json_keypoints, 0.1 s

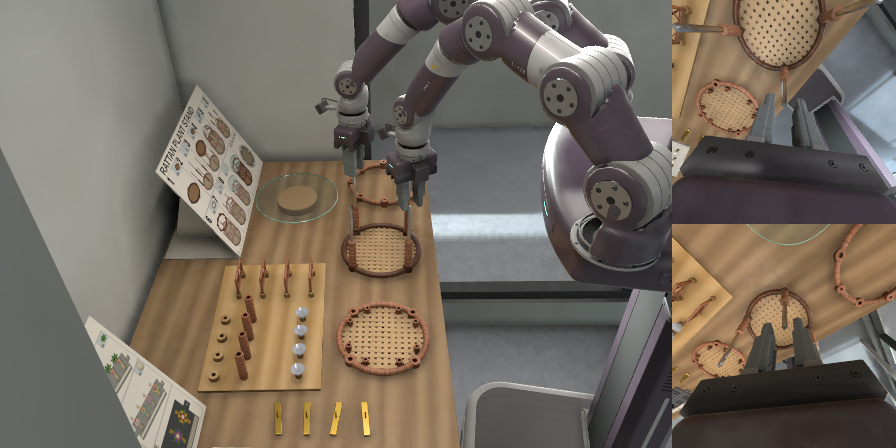R 550 -196 207, 0 0 -100, -28 -96 0, 25. L 405 -85 206, 0 0 -100, -81 -58 0, 25. Base. Camera 302 963 1010, 19 -75 -63, -98 -21 -5
{"right": {"points": [549.8, -196.1, 326.7, 556.6, -174.0, 206.8, 543.8, -217.4, 206.6]}, "left": {"points": [405.1, -85.4, 326.1, 386.8, -97.9, 206.0, 423.7, -71.7, 206.2]}, "base": [0.0, 0.0, 0.000]}

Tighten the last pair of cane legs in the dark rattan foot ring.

{"right": {"points": [550.2, -197.1, 297.5, 557.4, -175.0, 177.6, 544.5, -218.4, 177.4]}, "left": {"points": [405.6, -84.7, 297.4, 387.5, -97.7, 177.4, 424.3, -71.4, 177.5]}}
